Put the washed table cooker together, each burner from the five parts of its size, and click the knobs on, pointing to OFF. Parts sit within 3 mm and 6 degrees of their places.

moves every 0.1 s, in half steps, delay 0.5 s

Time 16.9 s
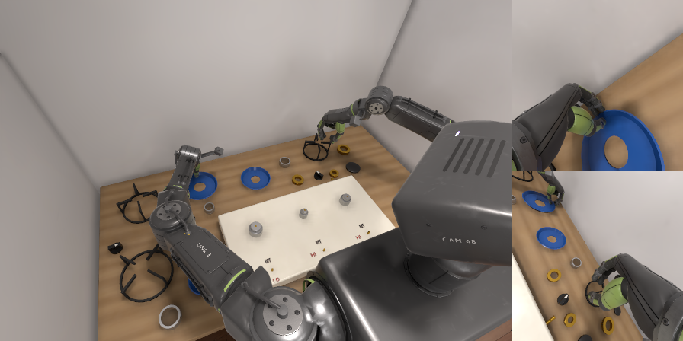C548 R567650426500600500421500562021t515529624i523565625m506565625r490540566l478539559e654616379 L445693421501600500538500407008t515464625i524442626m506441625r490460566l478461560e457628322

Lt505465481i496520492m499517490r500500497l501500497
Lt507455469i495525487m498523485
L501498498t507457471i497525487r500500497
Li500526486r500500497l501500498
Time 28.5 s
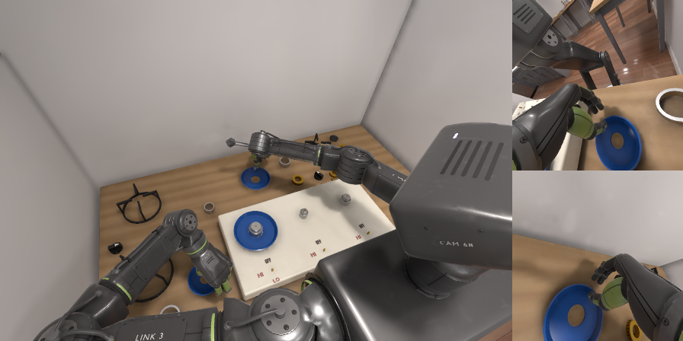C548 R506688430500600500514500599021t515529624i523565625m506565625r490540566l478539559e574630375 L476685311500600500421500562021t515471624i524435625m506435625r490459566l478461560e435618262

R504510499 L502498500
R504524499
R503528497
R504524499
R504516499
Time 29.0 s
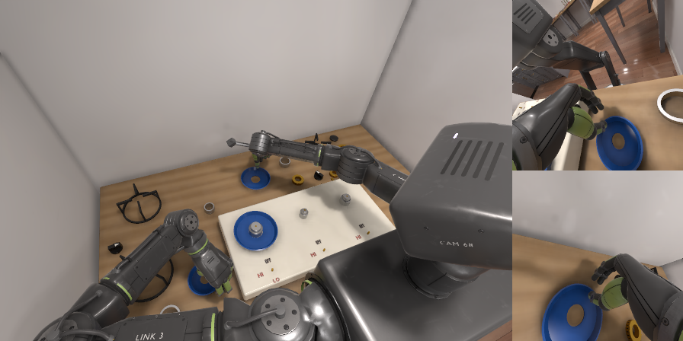C548 R506688430500600500514500599021t515529624i523565625m506565625r490540566l478539559e574630375 L477685311500600500421500562021t515471624i524435625m506435625r490459566l478461560e435618262

R503510497
hold
hold
Rt500504500i500495500m500495500
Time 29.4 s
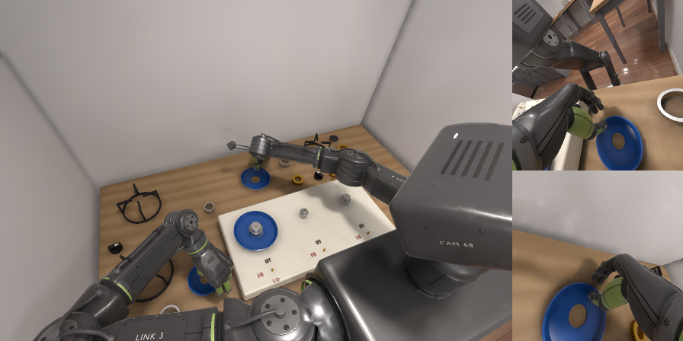C548 R506691430500600499514500599021t515529624i523565625m506565625r490540566l478539559e574632374 L477685311500600500421500562021t515471624i524435625m506435625r490459566l478461560e435619262

R502500500
Rt500504500i500495500m500495500
Rt501505500i500495500m500495500
Ri500495500m500495500
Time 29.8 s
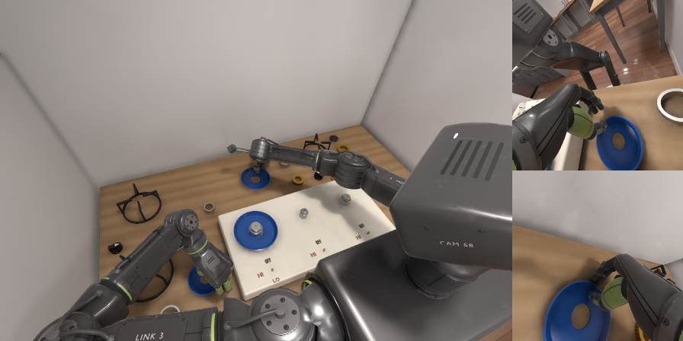C548 R506695430500600500514500599021t515529624i523565625m506565625r490540566l478539559e573633373 L477685311500600500421500562021t515471624i524435625m506435625r490459566l478461560e435618262

Rt501505500i500494500m500495500
Rt500505500m500497500
Rt500505500i500500499m500500499
Rt500506499
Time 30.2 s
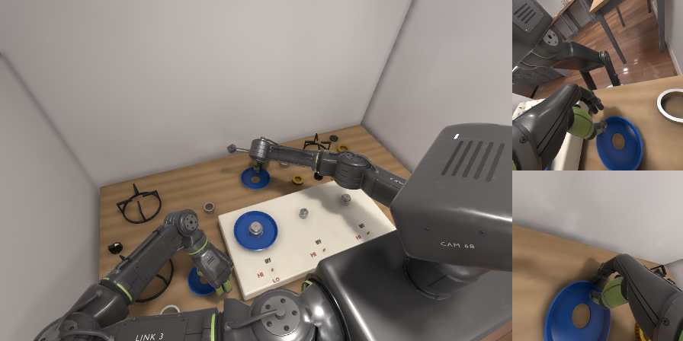C548 R506695430500600500514500599013t514532624i523560626m506560625r490540566l478539559e573633373 L477685310500600500421500562021t515471624i524435625m506435625r490459566l478461560e435619262

Rt500507499
Rt500503499i500499500
Rt502518493i498490497m500491496r500500499l501500499
Rt505534482i496481492m499483491r500500497l501500497
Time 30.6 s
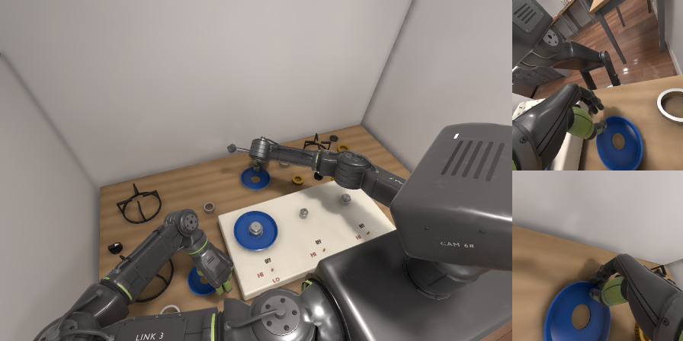C548 R506695430500600500514500599006t515535625i524556626m506556626r490540566l478539559e573633373 L477685311500600500421500562021t515471624i524435625m506435625r490459566l478461560e435619262

Rt507543471i495476487m498477486
Rt507541473r500500497
Ri496476488r500500497l501500498
Rl501501498
Rr500500497l500500498
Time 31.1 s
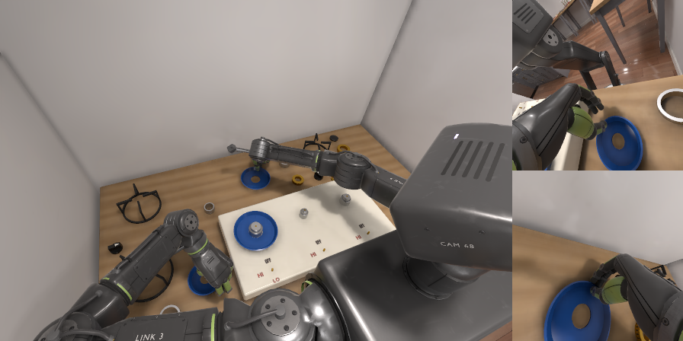C548 R506695430500600500514500599001t515541624i524556625m506556625r490540566l478539559e573633373 L477685311500600500421500562021t515471624i524435625m506435625r490459566l478461560e435619262

Rt507538474i495476487r500500497l500500498
R503498497
Rr500501497l500501498
hold
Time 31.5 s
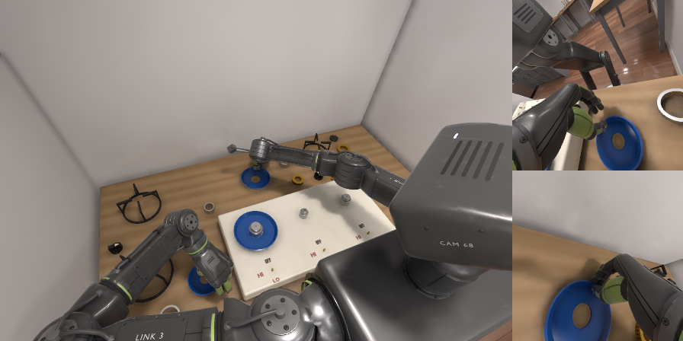C548 R506695430500600499514501599000t514544623i523555625m507555624r490540562l479539556e573633373 L477685311500600500421500562021t515471624i524435625m506435625r490459566l478461560e435619262

R503496497
R503478497t507538475m498477486r500501499l500501499
R502456500
R502432500
R507420496500498500500t508538475r499501499e513458522
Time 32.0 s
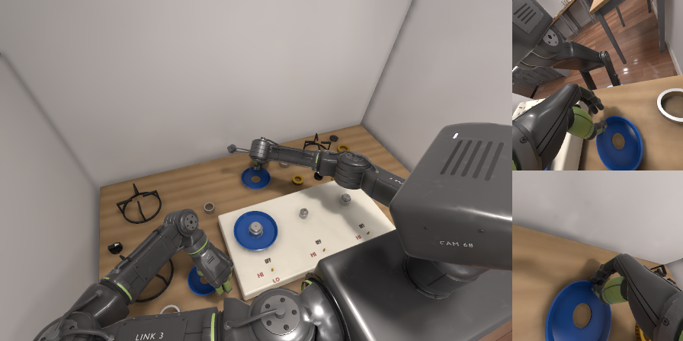C548 R506695430500600499514500599000t514544622i524555625m507556625r490540558l479540553e573633373 L477685311500600500421500562021t515471624i524435625m506435625r490459566l478461560e435619262

R520420489496492501500e536464531
R535430481492486500500t508540473i495478488m499480487r500501499e555472534
R551440473488476501500
R562452465485468499500
